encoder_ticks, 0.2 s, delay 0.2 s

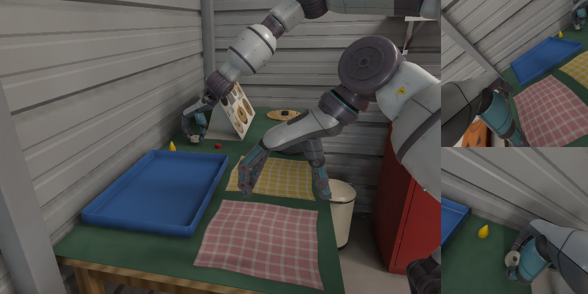R joints -61 139 31 72 66 -30 91, 860 -507 857, 0 0 -100, 86 -52 0, 35, tips 21 29 153, 31 85 154, 6 84 154. L joints 49 43 -35 128 35 -90 39, 610 158 997, 0 1 -100, -98 21 0, 119, tips 22 14 152, 30 -130 154, 6 -130 154. Torso joints 517. Base. Camera 716 654 1290, 3 -92 -38, -100 -2 -3
1354,3634,2398,2862,2795,1704,3078,35,21,29,153,31,85,154,6,84,154,2607,2534,1653,3503,2447,1023,2491,119,22,14,152,30,-130,154,6,-130,154,517,0,0,2048

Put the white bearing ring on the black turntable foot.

1463,3573,2379,3040,2714,1623,3145,21,23,41,150,30,76,152,6,80,153,2608,2533,1651,3502,2446,1023,2491,119,22,14,152,30,-130,154,6,-130,154,517,0,0,2048
